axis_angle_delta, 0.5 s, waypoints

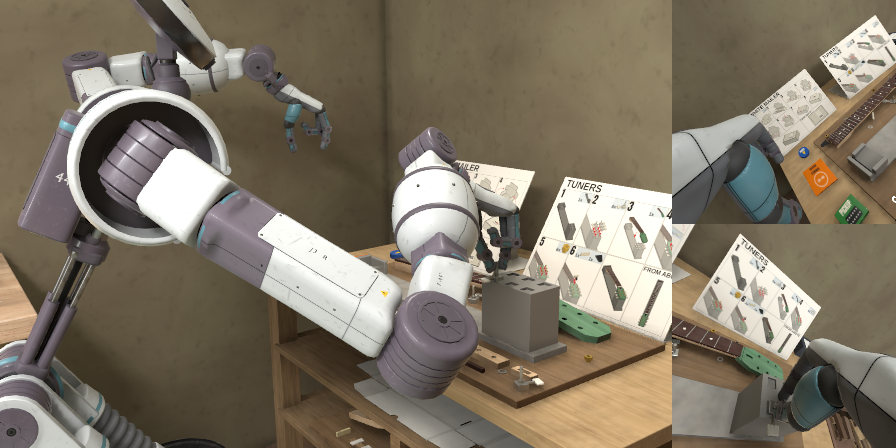R 711 -168 180, 6 -17 -98, 98 -16 8, 0, tips 21 46 154, 24 70 155, 9 54 86. L 561 515 353, 0 0 -100, -100 0 0, 42, tips 21 -15 153, 21 -100 155, 9 -54 93. Base. Camera -19 -1274 566, 33 92 -23, 94 -35 -4

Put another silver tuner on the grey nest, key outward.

right position: 0.0 0.0 0.7; rotation: -0.11 0.16 -0.98 0.3; gripper: 0.5; thumb: 0.0 -0.7 0.0; index: -0.1 0.7 0.0; middle: 0.0 -0.1 0.5
left position: 0.0 0.0 0.0; rotation: -0.22 0.96 -0.15 0.1; gripper: 4.2; thumb: 0.0 0.0 0.0; index: 0.0 0.0 0.0; middle: 0.0 0.0 0.0
base: 0.0 0.0 0.0
